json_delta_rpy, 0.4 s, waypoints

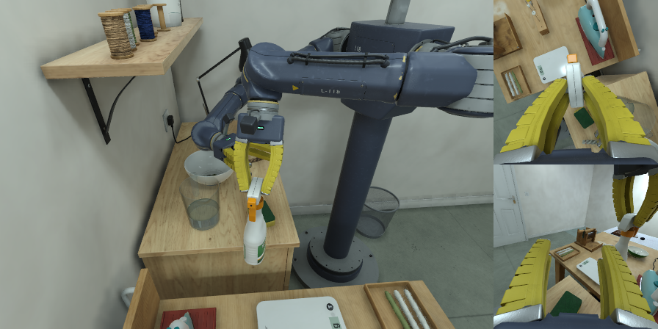R 621 194 228, -43 90 0, 90 43 0, 83. L 710 352 281, 25 35 -90, 83 -56 1, 21. Camera 884 729 625, -31 -77 -56, -92 39 -2

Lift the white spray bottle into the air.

{"right": {"position": {"x": 0.0, "y": -0.1, "z": 0.0}}, "left": {"position": {"x": -76.2, "y": -56.1, "z": 4.7}, "rotation": {"roll": -0.3, "pitch": 0.6, "yaw": -18.3}, "grip": 0.03}}
